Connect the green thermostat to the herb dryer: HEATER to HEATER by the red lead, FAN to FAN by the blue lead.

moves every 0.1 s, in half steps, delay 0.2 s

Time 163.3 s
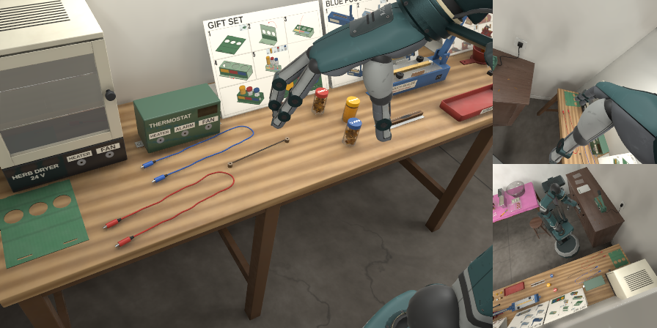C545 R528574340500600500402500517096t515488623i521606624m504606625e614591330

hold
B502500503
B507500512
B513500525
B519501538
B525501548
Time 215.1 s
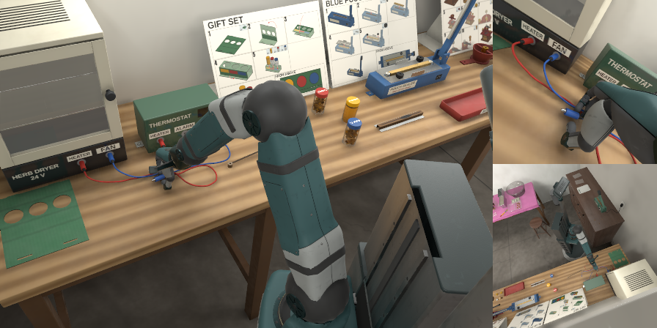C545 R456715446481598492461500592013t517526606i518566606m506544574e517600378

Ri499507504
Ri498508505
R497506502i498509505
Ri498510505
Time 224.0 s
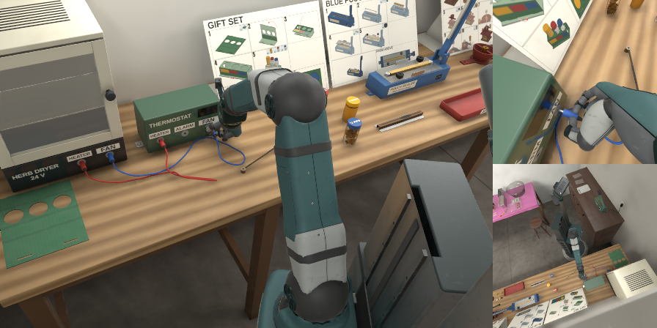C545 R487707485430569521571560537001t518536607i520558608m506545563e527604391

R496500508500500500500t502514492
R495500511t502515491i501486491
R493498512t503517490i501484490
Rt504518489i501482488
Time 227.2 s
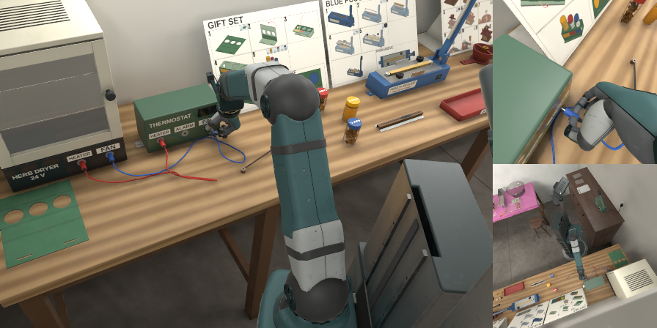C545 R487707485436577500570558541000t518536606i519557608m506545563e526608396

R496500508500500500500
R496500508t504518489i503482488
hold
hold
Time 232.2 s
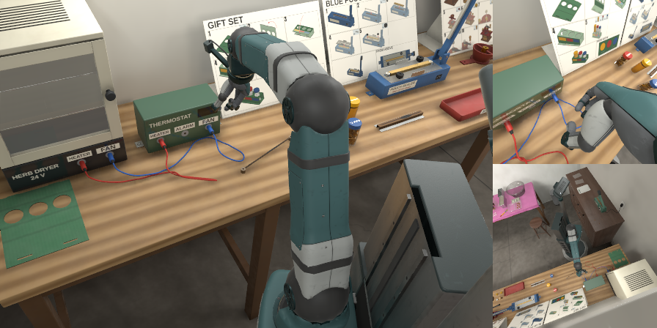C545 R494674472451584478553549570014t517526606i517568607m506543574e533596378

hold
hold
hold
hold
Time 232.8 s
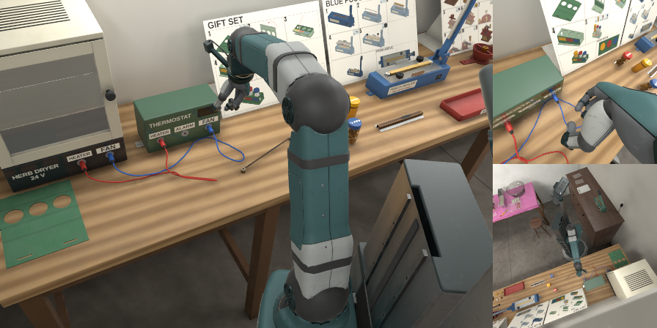C545 R494674472451584478553549569014t517526606i517568607m506543574e533596378

done
